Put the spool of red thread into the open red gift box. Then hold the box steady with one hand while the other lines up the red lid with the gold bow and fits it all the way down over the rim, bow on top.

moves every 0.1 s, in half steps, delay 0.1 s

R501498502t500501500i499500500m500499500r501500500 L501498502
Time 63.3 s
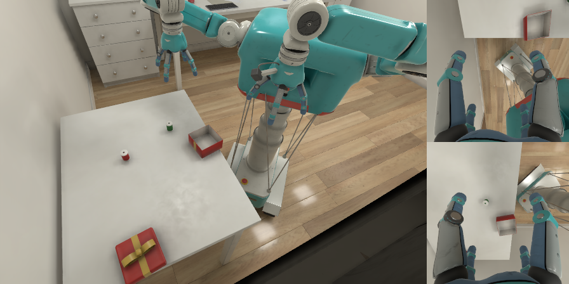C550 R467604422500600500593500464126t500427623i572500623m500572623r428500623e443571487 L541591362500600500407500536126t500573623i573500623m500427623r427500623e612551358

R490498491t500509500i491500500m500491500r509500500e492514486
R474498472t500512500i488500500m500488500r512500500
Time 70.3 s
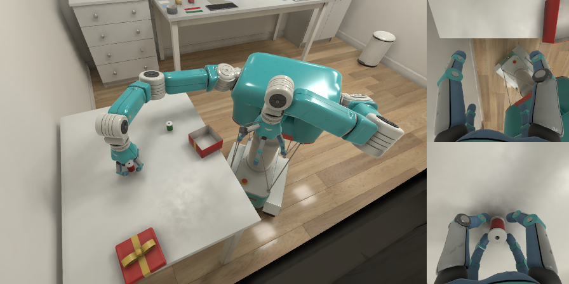C550 R427665358500600500593500464042t500472623i528500623m500528623r472500623e442627427 L541636362500600500407500536126t500573623i573500623m500427623r427500623e609602346

Rt500505500i496500500m500496500r504500500
Rt500505500i496500500m500496500r504500500
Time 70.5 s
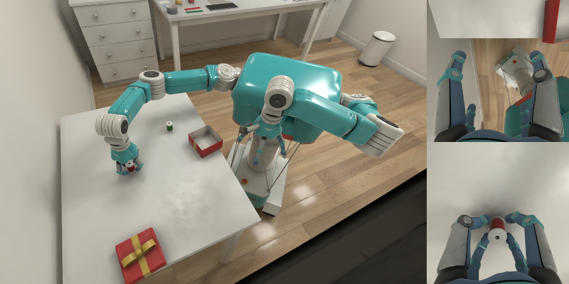C550 R427665358500600500593500464035t500476623i525500623m500525623r475500623e442627427 L541636362500600500407500536126t500573623i573500623m500427623r427500623e609602346

Rt500505500i496500500m500496500r504500500
Rt500505500i496500500m500496500r504500500
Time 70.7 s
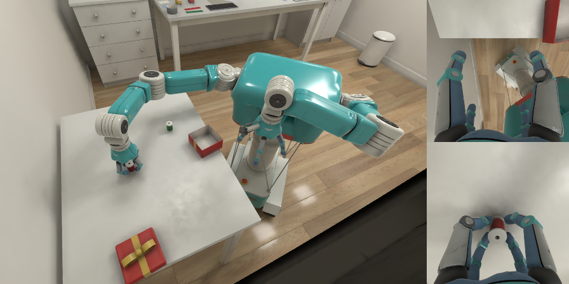C550 R427665358500600500593500464030t500479623i523500623m500523623r477500623e442627427 L541636362500600500407500536126t500573623i573500623m500427623r427500623e609602346

Rt500505500i496500500m500496500r504500500
Rt500505500i496500500m500496500r504500500
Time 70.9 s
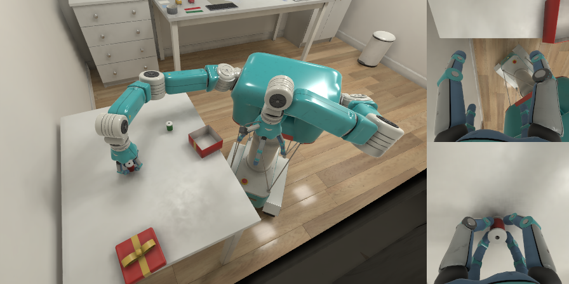C550 R427665358500600500593500464025t500482623i521500623m500521623r479500623e442627427 L541636362500600500407500536126t500573623i573500623m500427623r427500623e609602346

Rt500505500i496500500m500496500r504500500
Rt500505500i496500500m500496500r504500500
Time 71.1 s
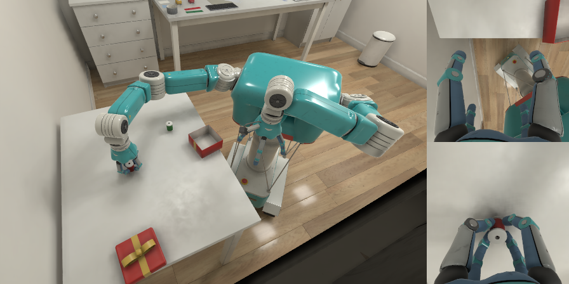C550 R427665358500600500593500464020t500485623i519500623m500519623r481500623e442627427 L541636362500600500407500536126t500573623i573500623m500427623r427500623e609602346

Rt500505500i495500500m500495500r505500500
Rt500502500i495500500m500499500r505500500
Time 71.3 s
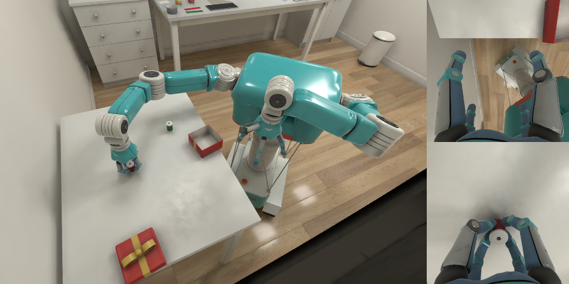C550 R427665358500600500593500464015t500488623i517500623m500517623r483500623e442627427 L541636362500600500407500536126t500573623i573500623m500427623r427500623e609602346

Rt500500499i495500500m500500499r505500500
Ri495500500m500500499r500500499
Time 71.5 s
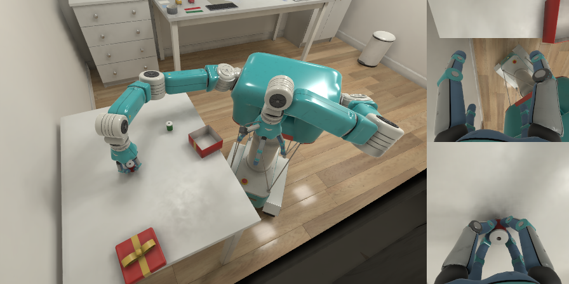C550 R427665358500600500593500464014t500489624i514500623m500516624r486500623e442627427 L541636362500600500407500536126t500573623i573500623m500427623r427500623e609602346

Rt500505498i496500498m500494498r505500498
Rt500510496i490500494m500488495r511500494
Rt500510495i489500493m500486494r513500493
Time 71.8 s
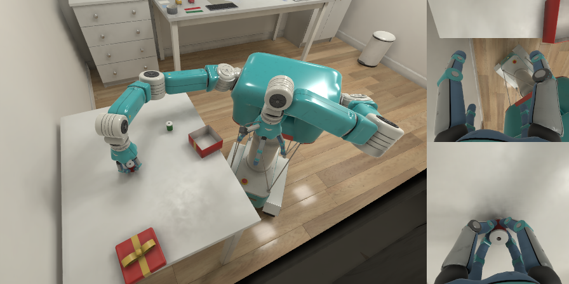C550 R427665358500600500593500464013t500490623i512500623m500516623r486500623e442627427 L541636362500600500407500536126t500573623i573500623m500427623r427500623e609602346

hold
Rt500508496r512500494
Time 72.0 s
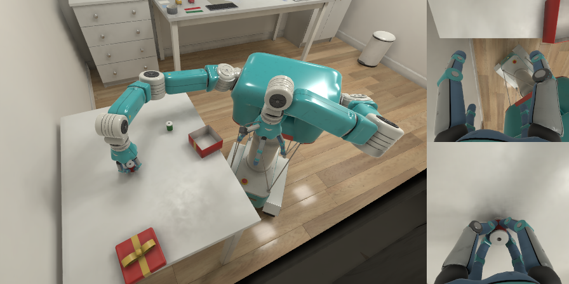C550 R427665358500600500593500464012t500491623i512500623m500516623r487500623e442627427 L541636362500600500407500536126t500573623i573500623m500427623r427500623e609602346

Rm500486494
hold
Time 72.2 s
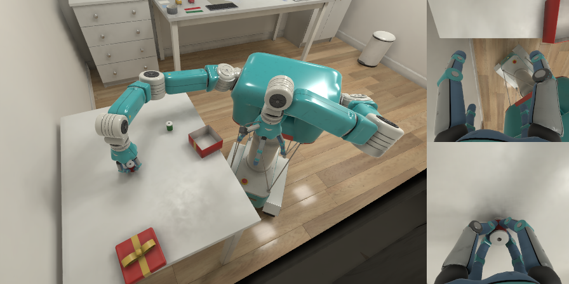C550 R427665358500600500593500464012t500491623i512500623m500516623r487500623e442627427 L541636362500600500407500536126t500573623i573500623m500427623r427500623e609602346

hold
R499474503
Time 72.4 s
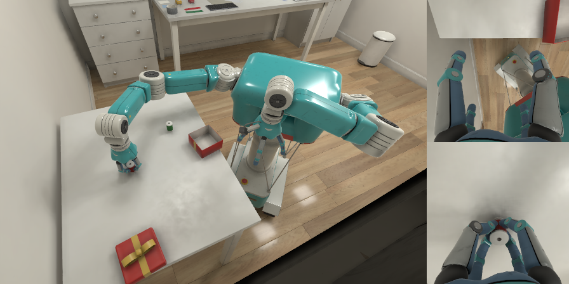C550 R427665358500600500593500464012t500491623i512500623m500516623r487500623e442627427 L541636362500600500407500536126t500573623i573500623m500427623r427500623e609602346

R501450502
R509424505
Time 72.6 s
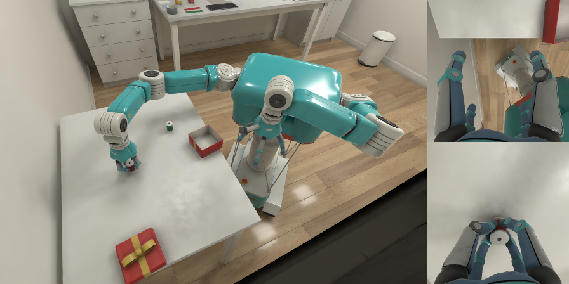C550 R427662358500600500593500464012t500491623i512500623m500516623r487500623e442627427 L540636362500600500407500536126t500573623i573500623m500427623r427500623e609602346

R522414511500498500500e509452501 Le500500500
R547432526500496500500i491500495m500486493e499448530
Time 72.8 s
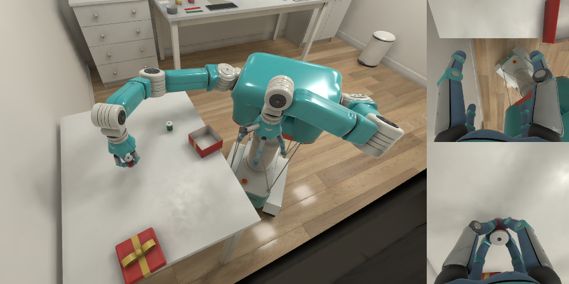C550 R428654359500600500593500464012t500491623i512500623m500516623r487500623e443624426 L541636362500600500407500536126t500573623i573500623m500427623r427500623e609602346

R576462543500494500500e488466550
R589486550500492500500
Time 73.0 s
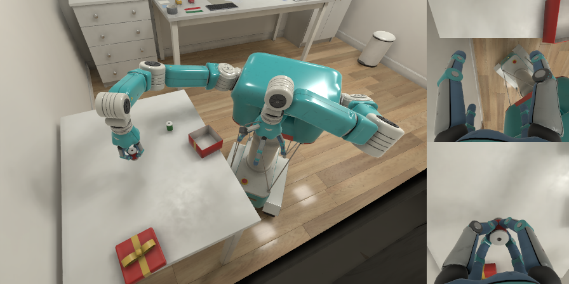C550 R434648362500600500594500466012t500491623i512500623m500516623r487500623e443618429 L541635362500600500407500536126t500573623i573500623m500427623r427500623e609602346

R594494550500492500500t500510494i489501494m500484492r513501493
R594496550499492498500t500511494i487501493m500483491r514501492
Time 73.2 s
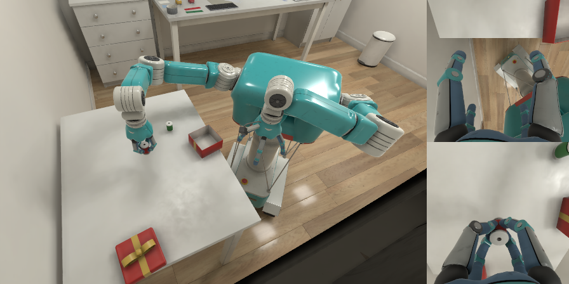C550 R444647368499600500595501469012t500491623i512500623m500516623r487500623e441616435 L541636362500600500407500536126t500573623i573500623m500427623r427500623e609602346

R595496552499492498500t500512493i486501492m500481489r516501491
R595498552501492497500i486501492r516501491
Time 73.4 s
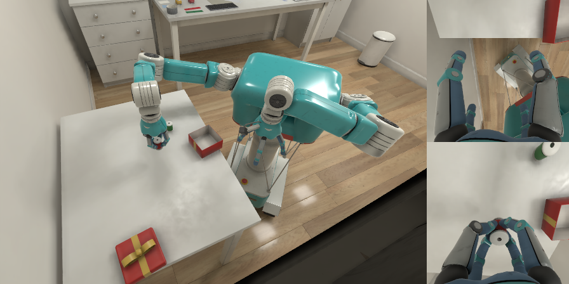C550 R454647373499600500596500471011t500491623i512500622m500516623r487500623e440615439 L541636362500600500407500536126t500573623i573500623m500427623r427500623e609602346

R594498550501492497500i486501493m500481490r516501492
R594496550500492500500i487501493r516501492
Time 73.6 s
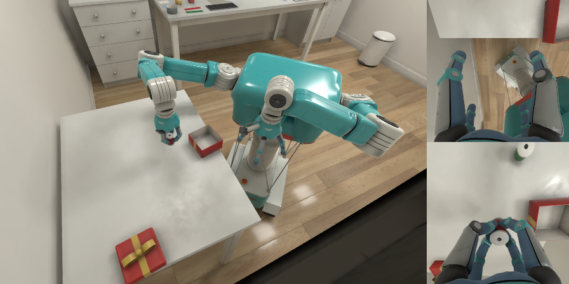C550 R464647378500600500597500474011t500491623i512500622m500516623r487500623e440615442 L541636362500600500407500536126t500573623i573500623m500427623r427500623e609602346

R594496550500492500500
R589496550499492498500
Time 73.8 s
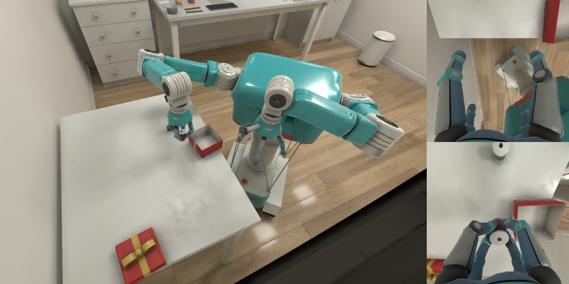C550 R474647384499600500597501477011t500491623i512500623m500516623r487500623e440614443 L541636362500600500407500536126t500573623i573500623m500427623r427500623e609602346

R583496546501492497500e506484493
R566498536
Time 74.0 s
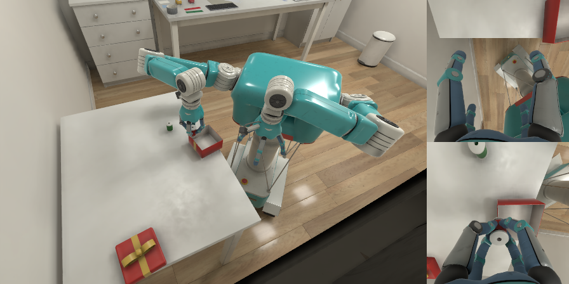C550 R483647389500600500598500480011t500491623i512500623m500516623r487500623e440613443 L541636362500600500407500536126t500573623i573500623m500427623r427500623e609602346

R545498525500496500500
R525496514
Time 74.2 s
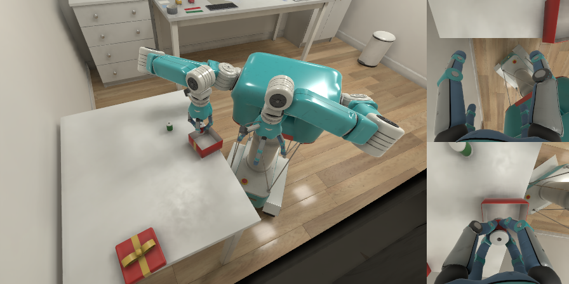C550 R490647392500600500598500482011t500491623i512500623m500516623r487500623e441611442 L541636362500600500407500536126t500573623i573500623m500427623r427500623e609602346

hold
Ri487501493m501481489r516501491
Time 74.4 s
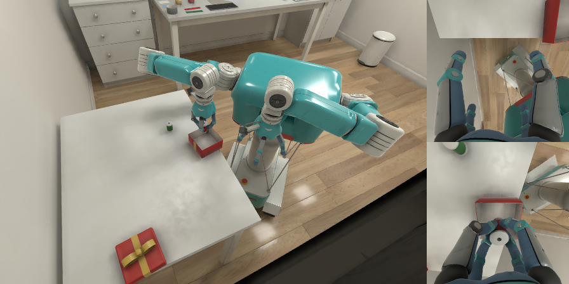C550 R492647393499600500598500483011t500491623i512500623m500516623r487500623e441610441 L541636362500600500407500536126t500573623i573500623m500427623r427500623e609602346

Ri487501493m501481489r516501491
R501498502i487501493m501481489r516501491
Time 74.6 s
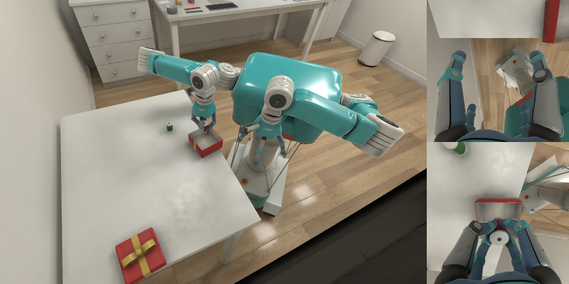C550 R492647393500600500598500483011t500491623i512500623m500516623r487500623e441610441 L541636362500600500407500536126t500573623i573500623m500427623r427500623e609602346

R501498502i487501493m501481489r516501491
R502500499i487501493m501481489r516501491
R508512493i487501493m501481489r516501491
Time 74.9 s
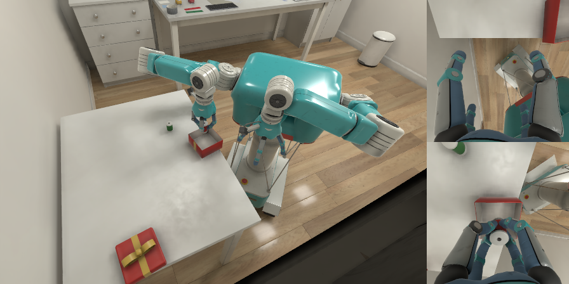C550 R492647393500600500598500483011t500491623i512500623m500516623r487500623e441610441 L541636362500600500407500536126t500573623i573500623m500427623r427500623e609602346

R516526485i488502493m501481489r516501491
R514540486i488502493m501481489r516502491
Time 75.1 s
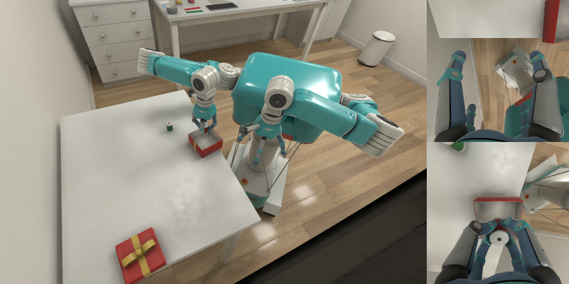C550 R493649392500600500598500482011t500491623i512500623m500515623r487500623e441611440 L541636362500600500407500536126t500573623i573500623m500427623r427500623e609602346

R510550492i488502493m501481489r516502491
R504552500499500498500i488502494m501481489r516502491
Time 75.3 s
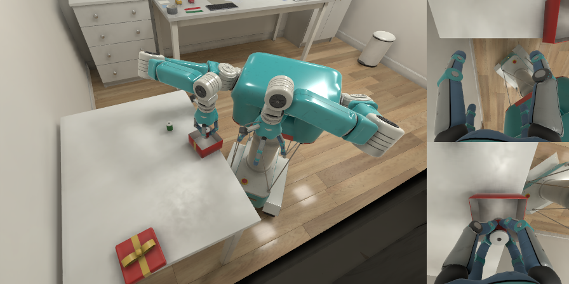C550 R494654390499600500598501482011t500491623i512500622m500515623r487500623e441613437 L541636362500600500407500536126t500573623i573500623m500427623r427500623e609602346

R503546501i488502494m501481489r516502491
R501534502i488502494m501481489r516502491
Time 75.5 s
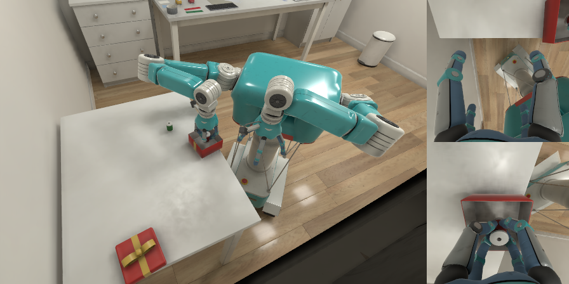C550 R495660390500600500598500482011t500491623i512500623m500515623r488500623e441615437 L541636362500600500407500536126t500573623i573500623m500427623r427500623e609602346

R501522502i488502494m501481489r515502491
R501508502i488502494m501481489r515502491
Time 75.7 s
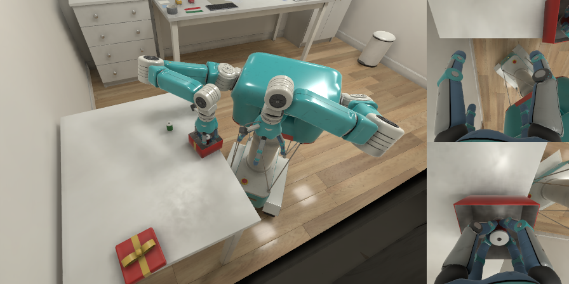C550 R495664390500600500598500482011t500491623i512500623m500515623r488500623e440617437 L541636362500600500407500536126t500573623i573500623m500427623r427500623e609602346

R501500502i488502494m502481489r515502491
Ri488502494m502481489r515502492
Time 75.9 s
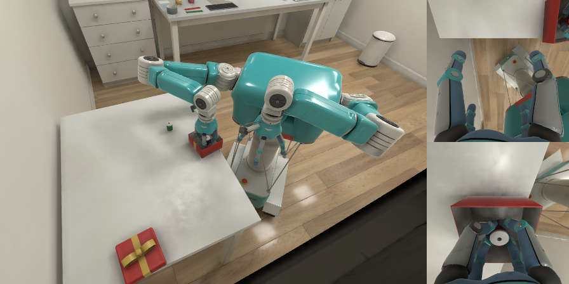C550 R495665390500600500598500482011t500491623i512500623m500515623r488500623e440617437 L541636362500600500407500536126t500573623i573500623m500427623r427500623e609602346

Ri488502494m502481489r515502492
Rt500509495i491502495m501485492r512501494
Rt500503499i497501499m500495498r504501499
Rt500499500i501500500m500501500r499500500
